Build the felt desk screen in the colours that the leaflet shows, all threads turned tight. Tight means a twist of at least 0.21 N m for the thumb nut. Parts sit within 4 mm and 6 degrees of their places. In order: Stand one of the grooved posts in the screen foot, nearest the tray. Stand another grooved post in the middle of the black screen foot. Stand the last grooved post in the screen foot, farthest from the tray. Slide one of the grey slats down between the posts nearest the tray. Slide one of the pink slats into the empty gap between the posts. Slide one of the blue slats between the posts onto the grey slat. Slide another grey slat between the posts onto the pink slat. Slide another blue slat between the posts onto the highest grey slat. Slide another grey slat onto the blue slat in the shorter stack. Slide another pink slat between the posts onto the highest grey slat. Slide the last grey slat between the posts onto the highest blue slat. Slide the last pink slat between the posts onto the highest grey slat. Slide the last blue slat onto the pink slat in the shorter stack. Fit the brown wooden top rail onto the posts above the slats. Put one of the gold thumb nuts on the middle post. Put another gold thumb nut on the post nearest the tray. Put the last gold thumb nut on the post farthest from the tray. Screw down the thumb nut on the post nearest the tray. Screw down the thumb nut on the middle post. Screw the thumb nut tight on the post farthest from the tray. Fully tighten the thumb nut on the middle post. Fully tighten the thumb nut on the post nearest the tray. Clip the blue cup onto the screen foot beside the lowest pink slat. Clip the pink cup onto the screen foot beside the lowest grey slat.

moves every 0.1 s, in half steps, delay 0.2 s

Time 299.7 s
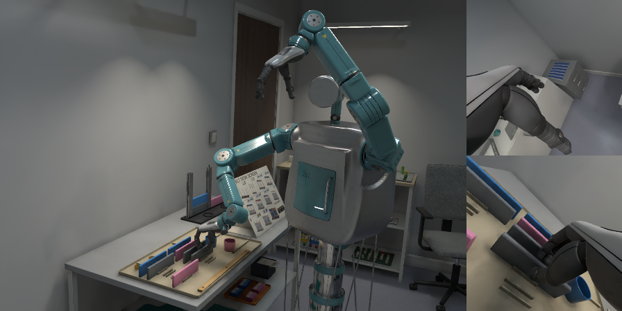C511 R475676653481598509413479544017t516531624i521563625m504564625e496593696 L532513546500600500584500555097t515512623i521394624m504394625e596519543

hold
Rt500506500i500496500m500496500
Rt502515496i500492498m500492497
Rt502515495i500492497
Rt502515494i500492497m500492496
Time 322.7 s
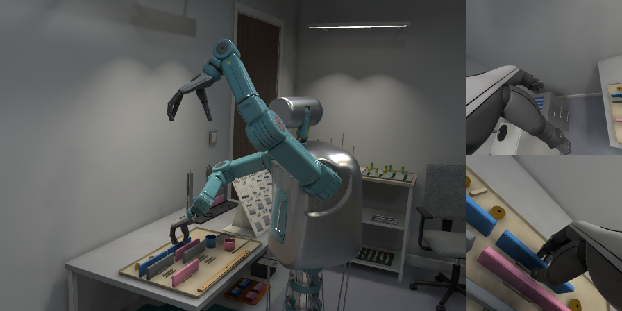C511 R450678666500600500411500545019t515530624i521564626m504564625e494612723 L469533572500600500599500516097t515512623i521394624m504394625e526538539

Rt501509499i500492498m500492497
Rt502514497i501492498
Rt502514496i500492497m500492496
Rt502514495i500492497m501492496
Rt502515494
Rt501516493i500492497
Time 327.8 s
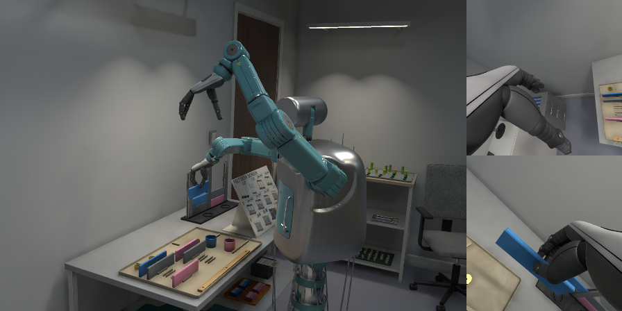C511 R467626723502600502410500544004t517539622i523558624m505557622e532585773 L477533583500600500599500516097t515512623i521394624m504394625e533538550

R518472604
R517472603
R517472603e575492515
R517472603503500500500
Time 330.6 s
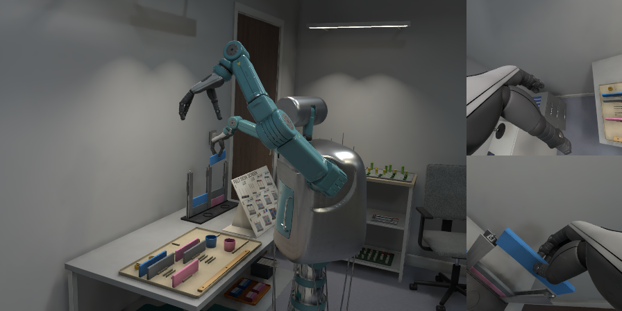C511 R482612833502600510411497545004t517539622i523558624m505557622e561580780 L477533583500600500599500516097t515512623i521394624m504394625e534538550

R501524499
R499518496499500501500
R497510494
R497504497499500501500
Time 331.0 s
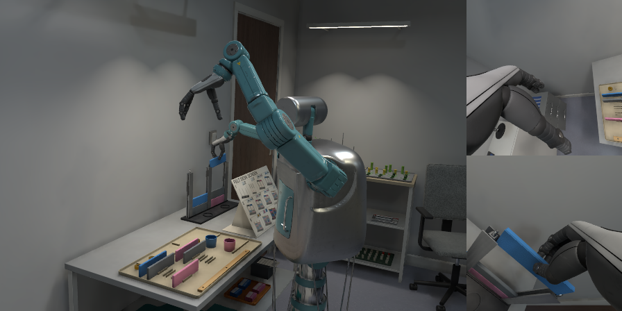C511 R482616833501600510411496546004t517539622i523558624m505557622e564580780 L477533583500600500599500516097t515512623i521394624m504394625e533538550

R499504499497500503500
R500506500494500503500
R501508504493500504500
R501510504492500506500
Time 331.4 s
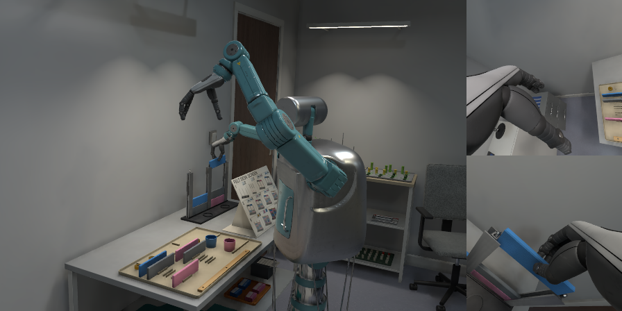C511 R482618832499600507412496546004t517539622i523558624m505557622e564580780 L477533583500600500599500516097t515512623i521394624m504394625e533538550

R501510504493500504500
R503516503494500503500
R503520503
R503514503
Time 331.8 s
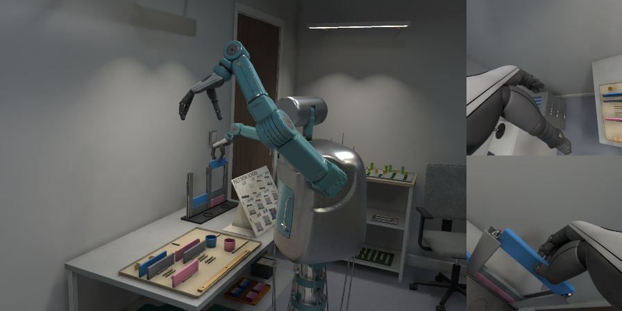C511 R482621833496600502412495547004t517539622i523558624m505557622e564580780 L477533583500600500599500516097t515512623i521394624m504394625e533538550

hold
hold
R500514500
R500530500
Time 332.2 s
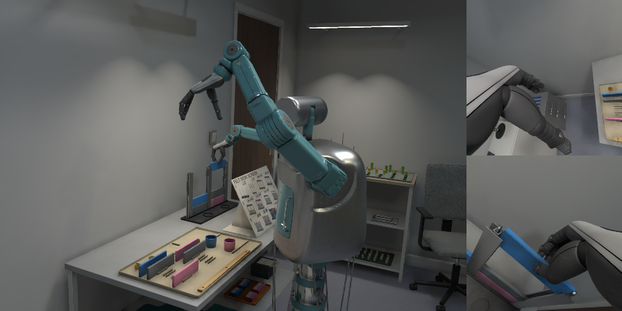C511 R483622833496600502412495547004t517539622i523558624m505557622e564581780 L477533583500600500599500516097t515512623i521394624m504394625e533538550

R500554500
R500574500e499514501
R500586500
R500588500
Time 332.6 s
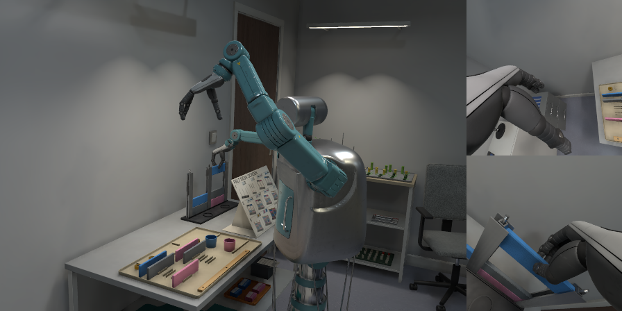C511 R483635833496600502412495547004t517539622i523558624m505557622e564582780 L477533582500600500599500516097t515512623i521394624m504394625e533538550

R500572500
R500552500
R500536500
R501526501
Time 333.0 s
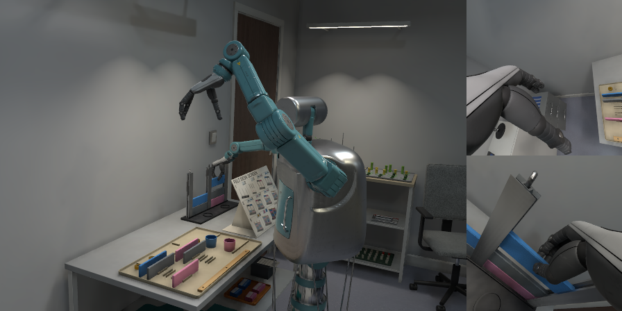C511 R483649833496600502412495547004t517539622i523558624m505557622e562584780 L477533583500600500599500516097t515512623i521394624m504394625e533538550

R501514501
hold
hold
hold
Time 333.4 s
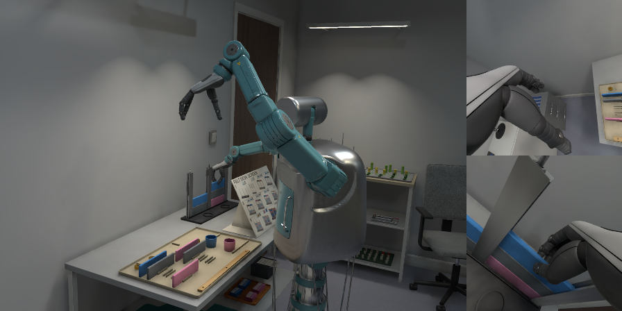C511 R483652833496600502412495547004t517539622i523558624m505557622e561585780 L477533583500600500599500516097t515512623i521394624m504394625e533538550

hold
Rt500512496i499494498m500495498
Rt500504498i500498499m500498499
Rt500499500i500501500m500501500
Rt500499500i500501500
Rt500499500i500502500m500502500
Rt500498500i500502500m500502500
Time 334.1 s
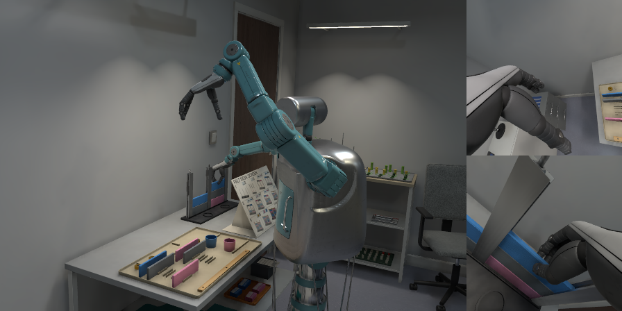C511 R483652833496600502412495547006t517537623i523559624m505558622e561585780 L477533583500600500599500516097t515512623i521394624m504394625e533538550

Rt500492500i500507500m500507500
Rt499490501i499508501m500508502
Rt499491501m499507502
Rt499494501i499504501m499504502
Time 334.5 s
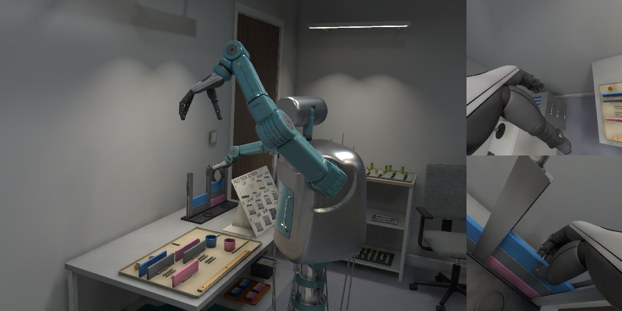C511 R483652833496600502412495547019t516531623i522565624m505564623e561585780 L477533583500600500599500516097t515512623i521394624m504394625e533538550

R500498500m499502501
R499488499
R499472499
R500444500
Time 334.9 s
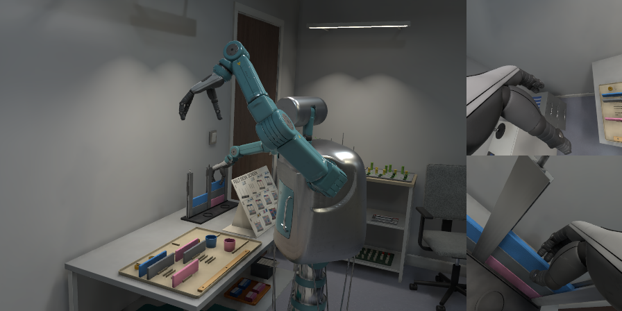C511 R483651833496600502412495547028t515525624i522569625m504568625e561584780 L477533583500600500599500516097t515512623i521394624m504394625e533538550

R500420500m500501500
R500404500
R500396500
R500400500
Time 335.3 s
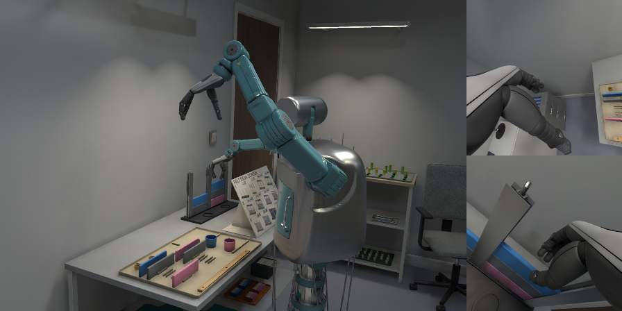C511 R483635833496600502412495547029t515525624i522569625m504569625e564582780 L477533583500600500599500516097t515512623i521394624m504394625e533538550

R500412500
R500434500
R499458499
R499480499
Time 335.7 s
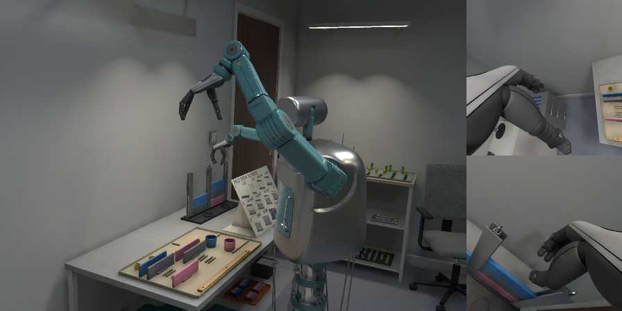C511 R483616833496600502412495547029t515525624i522569625m504569625e563580780 L477533583500600500599500516097t515512623i521394624m504394625e533538550

hold
hold
hold
B503504500
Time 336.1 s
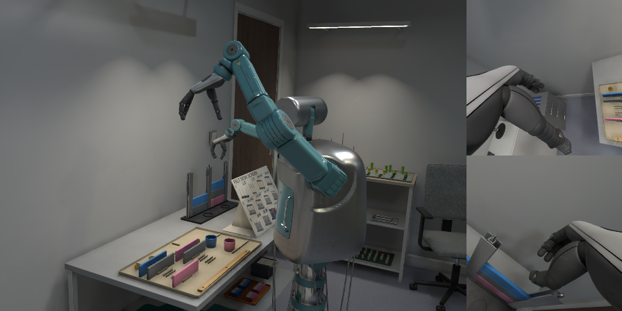C511 R483614833496600502412495547029t515525624i522569625m504569625e563580780 L477533583500600500599500516097t515512623i521394624m504394625e533538550

B509513498
B516523497
R497496494500500500500 B519526497
B514519498
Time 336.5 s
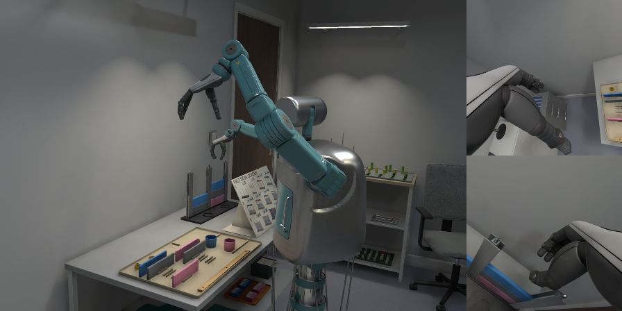C511 R481614829496600502412495547029t515525624i522569625m504569625e561580774 L474533578500600500599500516097t515512623i521394624m504394625e530538545

hold
hold
hold
hold
